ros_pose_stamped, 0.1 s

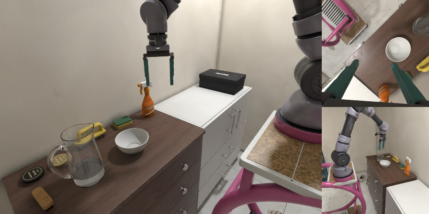R 678 133 1140, -5 5 -100, 75 66 -1, 80. Camera 221 614 1367, 61 -65 -45, -74 -67 -4
pose: {position: {x: 0.6779, y: 0.1335, z: 1.1403}, orientation: {x: -0.414, y: -0.910, z: -0.010, w: 0.035}}
gripper: {position: 0.0800}

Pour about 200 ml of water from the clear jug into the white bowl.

pose: {position: {x: 0.6954, y: 0.1960, z: 1.1322}, orientation: {x: -0.484, y: -0.874, z: -0.022, w: 0.043}}
